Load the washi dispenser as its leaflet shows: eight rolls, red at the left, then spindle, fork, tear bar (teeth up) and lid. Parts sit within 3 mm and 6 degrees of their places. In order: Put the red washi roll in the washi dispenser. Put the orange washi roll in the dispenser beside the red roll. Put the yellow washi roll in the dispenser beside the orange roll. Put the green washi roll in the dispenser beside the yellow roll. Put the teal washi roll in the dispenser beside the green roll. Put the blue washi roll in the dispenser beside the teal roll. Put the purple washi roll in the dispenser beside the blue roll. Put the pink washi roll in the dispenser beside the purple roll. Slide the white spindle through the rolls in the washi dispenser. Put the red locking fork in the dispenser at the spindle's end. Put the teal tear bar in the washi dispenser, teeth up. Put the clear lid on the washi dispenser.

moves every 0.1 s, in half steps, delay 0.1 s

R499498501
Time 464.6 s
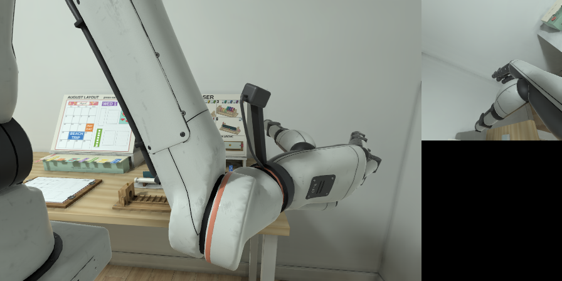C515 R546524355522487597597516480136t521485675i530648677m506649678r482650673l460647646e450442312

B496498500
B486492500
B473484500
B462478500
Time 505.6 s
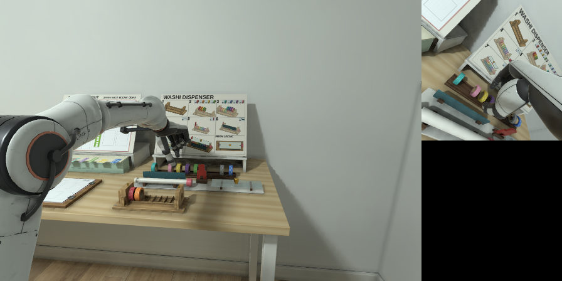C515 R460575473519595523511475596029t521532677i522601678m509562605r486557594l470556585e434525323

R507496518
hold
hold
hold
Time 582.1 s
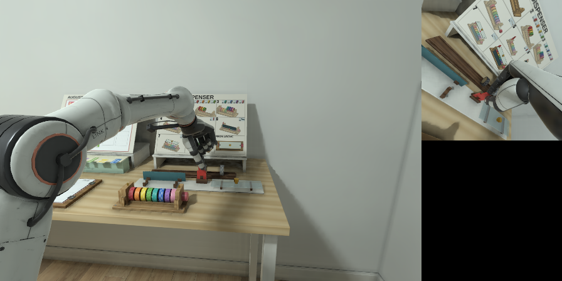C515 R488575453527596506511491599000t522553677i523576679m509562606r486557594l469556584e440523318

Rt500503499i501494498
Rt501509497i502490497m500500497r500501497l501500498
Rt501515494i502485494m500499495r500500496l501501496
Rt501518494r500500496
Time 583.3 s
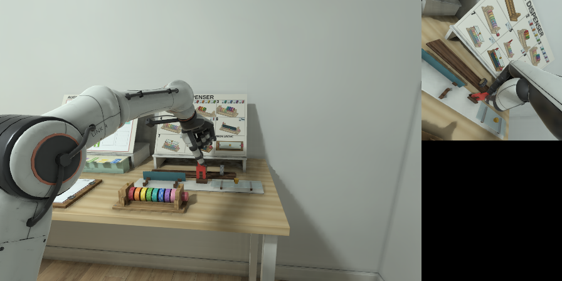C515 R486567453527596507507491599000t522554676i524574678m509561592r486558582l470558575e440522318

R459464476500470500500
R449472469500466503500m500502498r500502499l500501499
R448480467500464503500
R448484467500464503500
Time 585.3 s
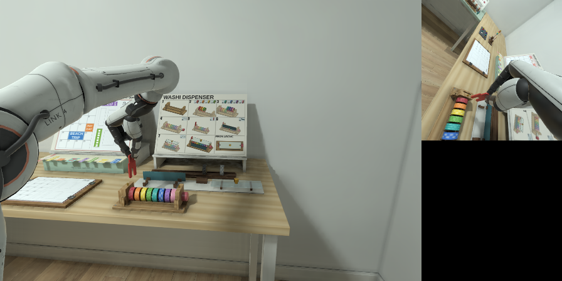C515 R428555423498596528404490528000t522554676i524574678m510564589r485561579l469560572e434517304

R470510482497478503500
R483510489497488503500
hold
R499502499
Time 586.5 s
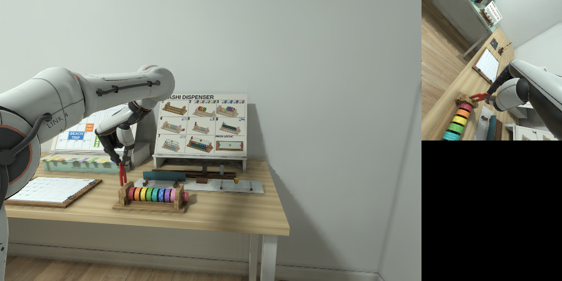C515 R424561421496596528402492515000t522554676i524574678m510564589r485561579l469560572e434518305

R503516497t503515495i502485495
R501522499
R501530499
R500532497
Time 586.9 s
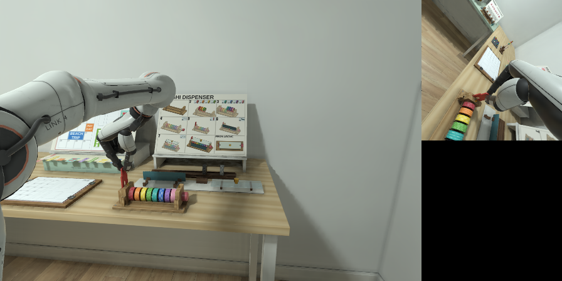C515 R425566421496596528402492515000t522554676i523574679m510564589r485561579l469560572e434517304

R500532497
R500530497
R501524499
R500512497
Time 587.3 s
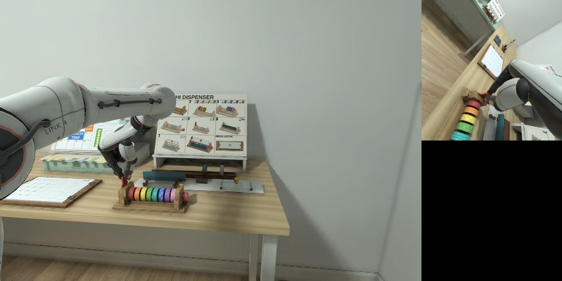C515 R425573421496596528402492515000t522554676i523574679m510564589r485561579l469560572e434517303

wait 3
Rt503511496i502489496
Rt501504499i501496499
Rt500499500i500501500
Rt500499500i500501500
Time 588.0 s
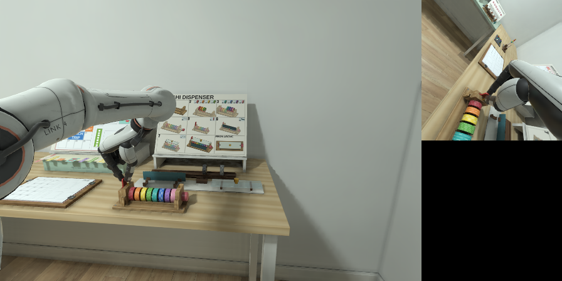C515 R425574421496596528402492515000t522553676i524575679m510564589r485561579l469560572e434517303

Rt500499500i499502500
R501500499t500499500i499506501
Rt500496500i498511501m500499502r500499502l500499502
Rt500489500i497521500m500499508l501497506
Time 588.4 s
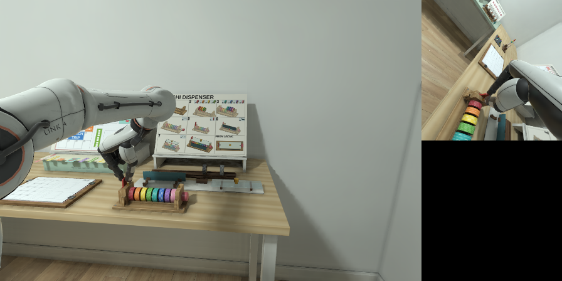C515 R425574421496596528402492515000t521550677i523575679m510564589r485561580l469560573e434517303

Rt500488499i497524498m500497511r500497508l500498505
Rt500494500i498517499m500497507r500498505l501497507
Rt500501500i500502499m499498506r500498509l500500504
Ri501494500m499500503r500499507l501500502
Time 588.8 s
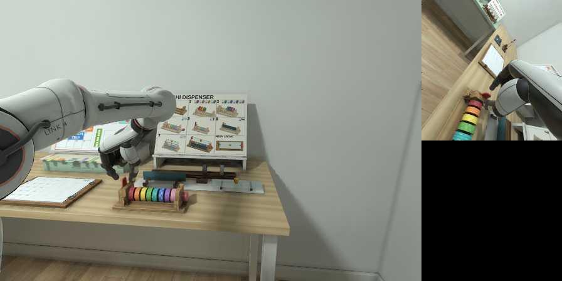C515 R425574421496596528402492516017t521540677i521597679m509560600r486558588l469556580e434517303

Rm499500503r500499506l501500502
Rm500501503l501500502
R501496499
R501484499m500501502l501500502
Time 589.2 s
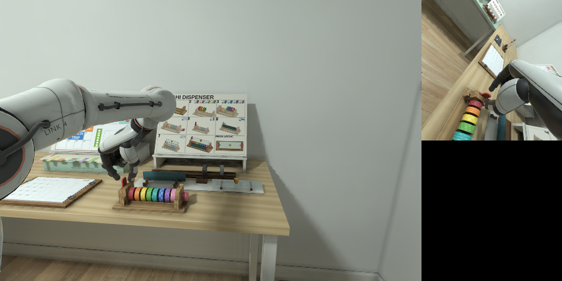C515 R425574421496596528402492515012t521542677i522591678m509561604r486557593l469557583e434517303

R500470500500502500500m500501502
R506464509501512501500l500499501
R511470517501524501500l500499501
R515480524501530501500
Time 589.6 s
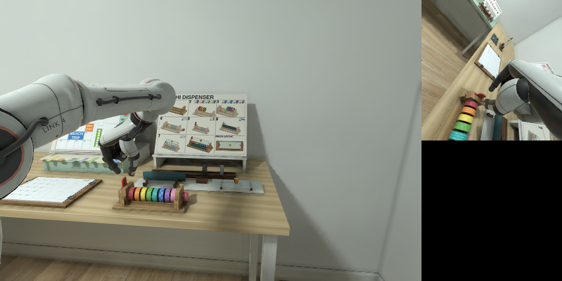C515 R426567423498596528403491525012t521543677i522591678m509562605r486557594l469556584e433517302

R515488527501534501500
R517496528503536500500
R515500530504538501500
R515502530504538501500
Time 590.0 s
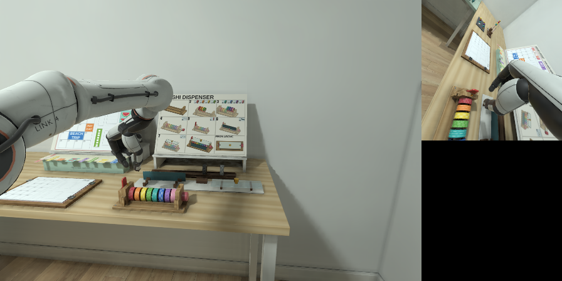C515 R430566430505596528414490549012t521543677i522591678m509562605r486557594l469556584e433517300

R517504528504538501500
R518506530504538501500
R518506530504536499500
R517508528504536499500
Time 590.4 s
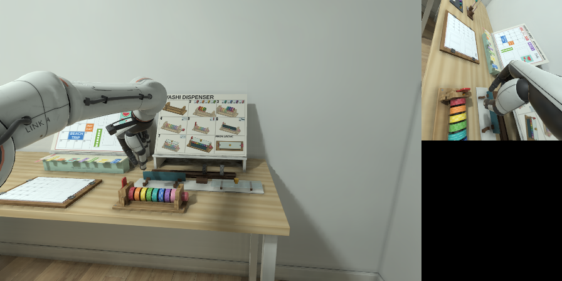C515 R434567436511596526431489571012t521543677i522591678m509562605r486557594l469556584e432516299

R515508530504538501500
R515506530504536501500
R517506531504536499500
R517508531504538499500
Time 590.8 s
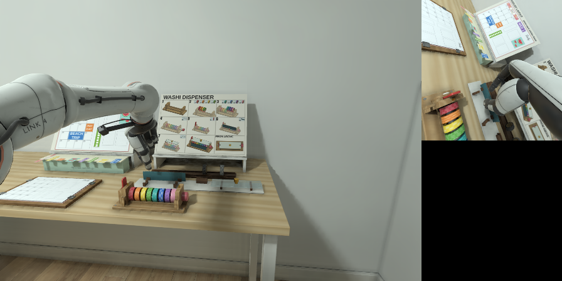C515 R438569443516596523454487588012t521543677i522591678m509562605r486557594l469556584e431516300

R517508531503538500500
R517508531503536500500
R517506531504536499500
R517508531504538499500
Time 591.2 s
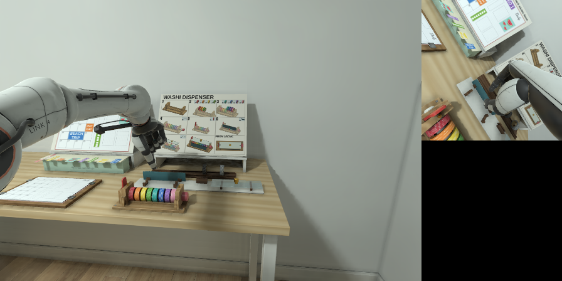C515 R442571450521596518480486597012t521543677i522591678m509562605r486557594l469556584e430517304

R518506533503538500500
R517508531501536499500
R518508530501536499500
R514506525501530499500
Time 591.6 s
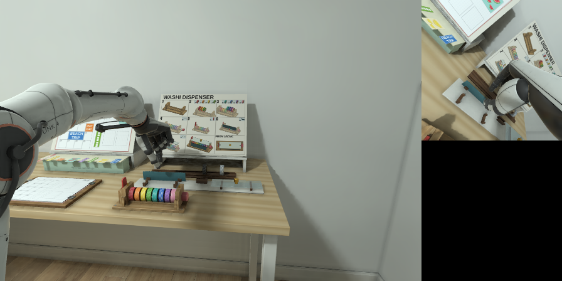C515 R446573457524596512508485599012t521543677i522591678m509562605r486557594l469556584e429520312

R511502517503520497500
R504500507503510497500
R501498501
hold
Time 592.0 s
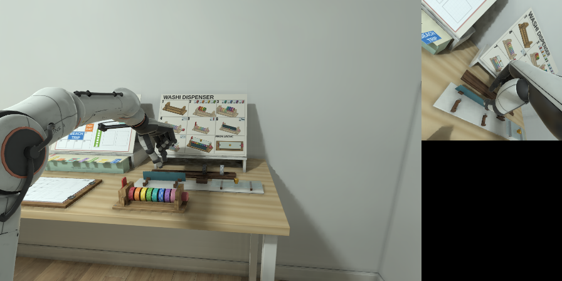C515 R448574459525596511518484597012t521543677i522591678m509562605r486557594l469556584e429521315

hold
hold
hold
R500514497t500499500i499500500
R500530497
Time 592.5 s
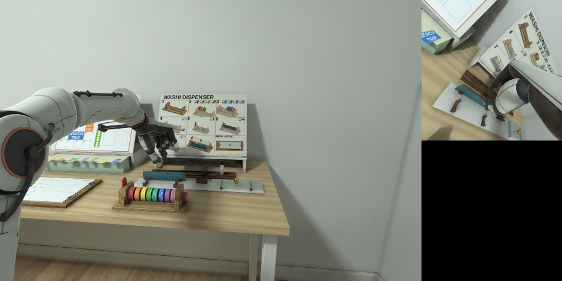C515 R448574459526596511518484597012t521543677i522591678m509562605r486557594l469556584e429521315

R501540499
R503540497
R503534497
R500522497
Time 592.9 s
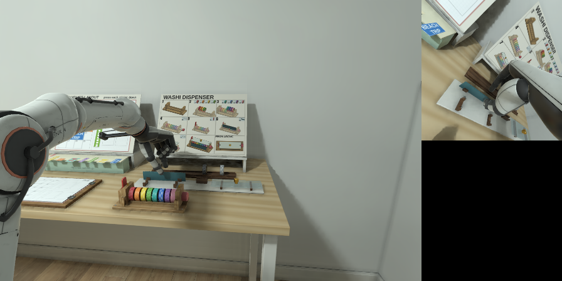C515 R448583459526596511518484597013t521542677i521591678m509562605r486557594l469556584e429521316

R500510497
hold
hold
Rt500503500i500497500
Rt500506500i501495500
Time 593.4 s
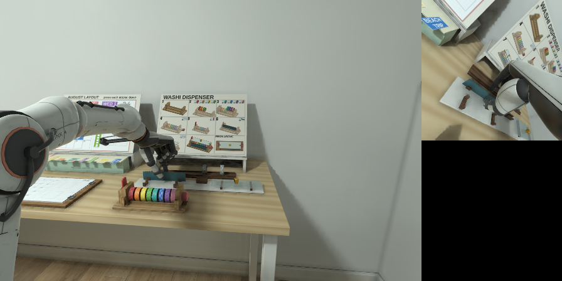C515 R448585459526596511518484597013t521542677i521591678m509562605r486557594l469556584e429521316

hold
Rt500505500i501495500
Rt500505500i500495500
Ri500495500
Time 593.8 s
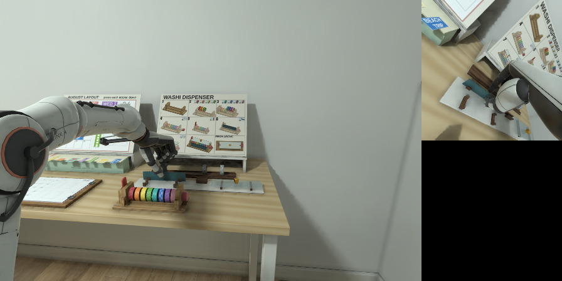C515 R448585459526596511518484597003t521549677i523584678m509562605r486557594l469556584e429521316

Rt500505500i500495500
Rt500505500i501495500
Rt500505500i501495500
Rt500505500i501495500
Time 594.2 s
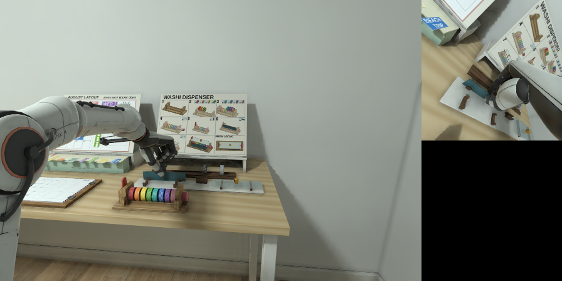C515 R448585459526596511518484597000t522555677i523578678m509562605r486557594l469556584e429521316

Rt500505500i501495500
Rt500505498i500494498m500500499r500500499l501500499
Rt501511496i502488495m500500495r500500496l501501496
Rt502516494i503484493
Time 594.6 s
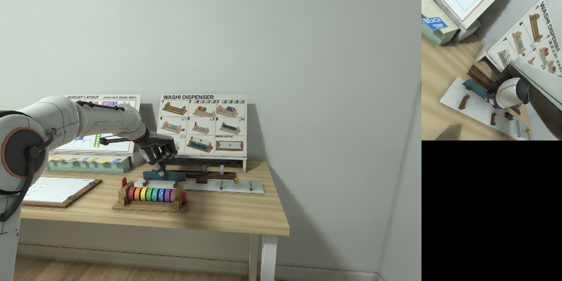C515 R448585459526596511518484597000t521556677i523576678m509562604r486557592l470556583e429521316

Rt502516494m500500495r500500496l501501496
Rt501516494i502484494m500500495r500500496l501501497
R500494497r500501496l501501497
R501482499m500500496r500501496l500501497
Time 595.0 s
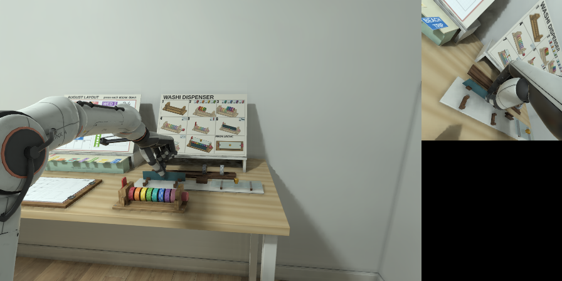C515 R448585459526596511518484597000t521557676i523576678m509562597r486557587l470557578e429521315

R500464497m500500496r500501496l500501497
R500438492
R499414482t502515495m500500496r500501496l500501497
R500410458m500501496l500501497
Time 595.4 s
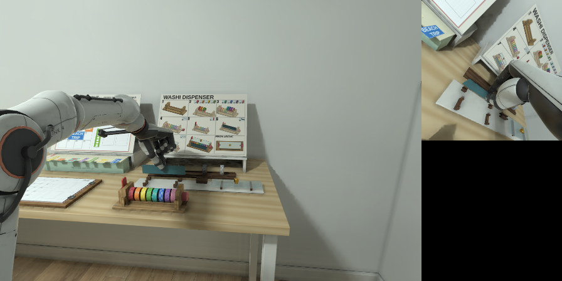C515 R448573457526596511518484597000t521557676i523576678m509562593r486558583l469559575e429520313

R500424432497500500500
R502446414m500502498r499502498
R502466402497502500500
R503484393
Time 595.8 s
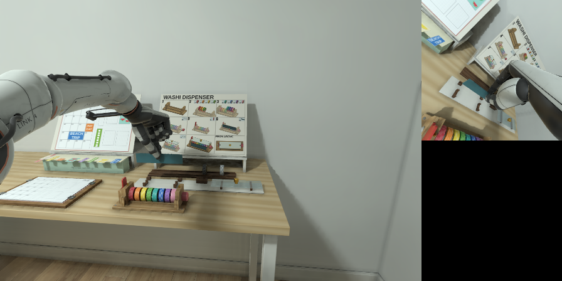C515 R448560440526596511518484597000t521557676i523576678m509564590r486560580l469559573e428516297

R502496391494502500500
R502508391
R502522397
R502542414
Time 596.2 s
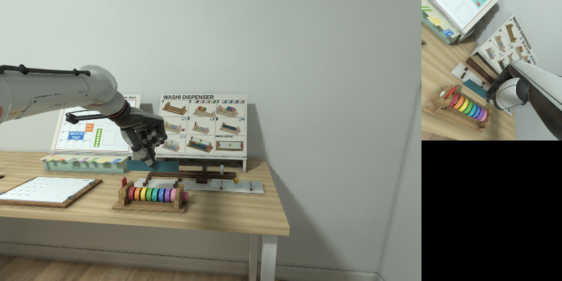C515 R448562417527596510518485597000t521557676i523576678m509564590r486560580l469559573e428515274

R502560436494502500500
R502558465
R501542484496500501500
R500522494
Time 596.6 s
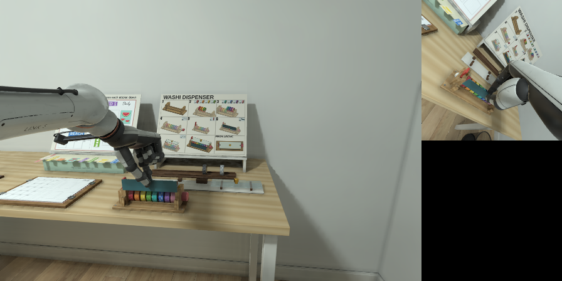C515 R448573408526596508519486597000t521557676i523576678m509564590r486560580l469559573e427516266

hold
R500500500
hold
hold
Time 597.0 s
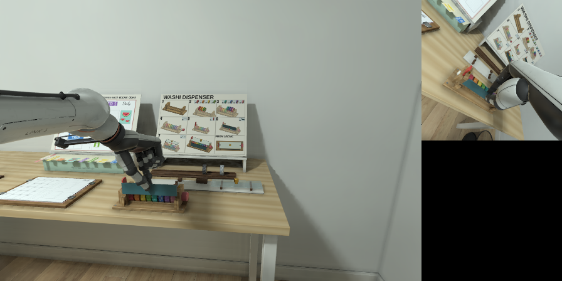C515 R448574408526596508519487597000t521557676i523576678m509564590r486560580l469559573e427516266

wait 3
R501500501
hold
R501500499
hold
